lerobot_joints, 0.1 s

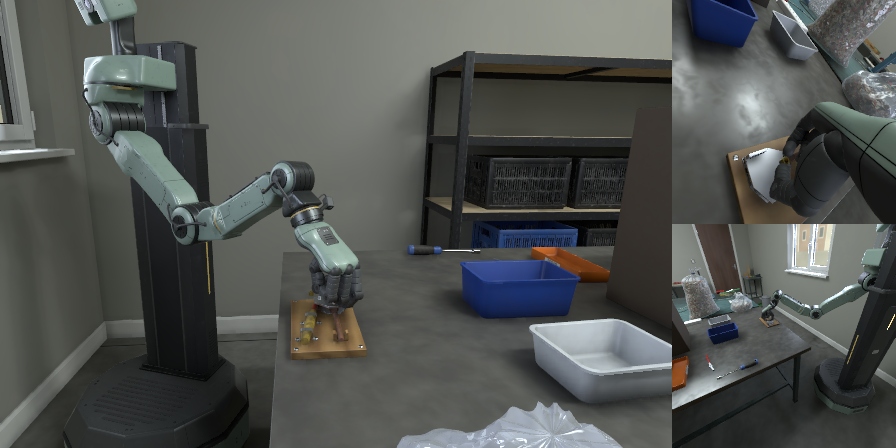R joints -70 48 71 -5 -89 8, 330 702 31, -4 -9 -99, 48 87 -10, 4, tips 22 39 129, 24 73 130, 8 52 87, -13 48 77. Torso joints 415. Base. Camera 1058 903 361, -94 -26 -22, -26 96 1
{"j1.pos": -70.2, "j2.pos": 48.3, "j3.pos": 71.2, "j4.pos": -5.1, "j5.pos": -88.7, "j6.pos": 7.8, "grip.pos": 4, "thumb_x.pos": 22.5, "thumb_y.pos": 39.1, "thumb_z.pos": 128.9, "index_x.pos": 23.9, "index_y.pos": 73.3, "index_z.pos": 130.1, "middle_x.pos": 8.4, "middle_y.pos": 51.8, "middle_z.pos": 87.1, "ring_x.pos": -13.4, "ring_y.pos": 48.1, "ring_z.pos": 77.3, "t1.pos": 414.6, "forward.pos": 0.0, "left.pos": 0.0, "turn_left.pos": 0.0}

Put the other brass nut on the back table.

{"j1.pos": -74.1, "j2.pos": 49.6, "j3.pos": 68.5, "j4.pos": -18.5, "j5.pos": -91.7, "j6.pos": 26.8, "grip.pos": 4, "thumb_x.pos": 22.6, "thumb_y.pos": 39.2, "thumb_z.pos": 129.0, "index_x.pos": 23.9, "index_y.pos": 73.3, "index_z.pos": 130.1, "middle_x.pos": 8.4, "middle_y.pos": 52.9, "middle_z.pos": 88.8, "ring_x.pos": -13.5, "ring_y.pos": 48.0, "ring_z.pos": 78.7, "t1.pos": 414.6, "forward.pos": 0.0, "left.pos": 0.0, "turn_left.pos": 0.0}
